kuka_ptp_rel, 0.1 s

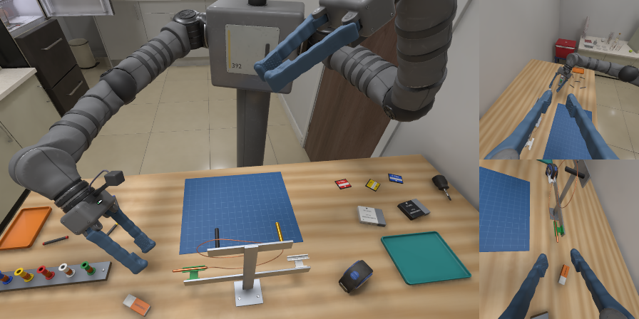R joints 77 20 -64 39 -99 85 -133, 761 -108 971, 18 68 -71, 83 29 48, 50. L joints 79 33 -28 98 -129 110 -44, 590 114 1316, 43 -71 -56, -88 -46 -10, 31. Camera 933 140 1462, -71 -15 -69, -22 98 1

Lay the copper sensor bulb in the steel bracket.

R: PTP_REL {A1 0.03, A2 0.15, A3 -0.01, A4 0.26, A5 0.00, A6 0.05, A7 0.13}
R: GRIP(50.0)
